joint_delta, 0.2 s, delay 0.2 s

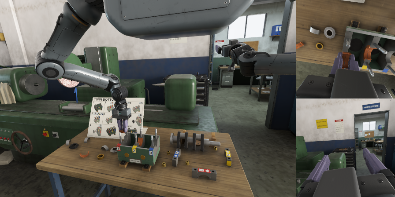R joints 2 45 -42 127 43 -14 15, 526 -207 1389, 97 14 21, 12 -99 11, 94. L joints -8 52 -30 105 -62 -47 102, 254 331 971, -1 1 -100, 1 -100 -1, 20. Torso joints 729. Base. Camera -451 -59 1370, 91 30 -28, 30 -95 -5

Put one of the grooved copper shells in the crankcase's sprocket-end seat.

L499487488469544500457481 B500500500
